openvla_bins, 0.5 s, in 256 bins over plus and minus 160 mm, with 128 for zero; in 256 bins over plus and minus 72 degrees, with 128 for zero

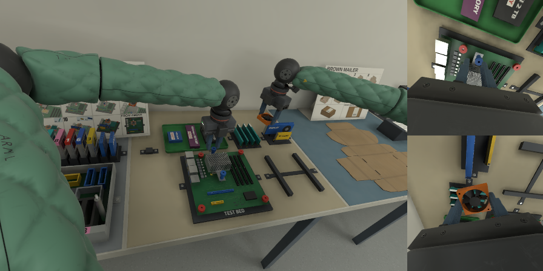R 274 -77 853, -14 76 63, 55 59 -59, 59. L 35 36 727, -14 76 63, 93 -11 35, 26. Base. Camera 1380, 14 -76 -64

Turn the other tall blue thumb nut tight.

68 163 78 127 137 136 123 48 124 66 129 128 128 140 128 128 128
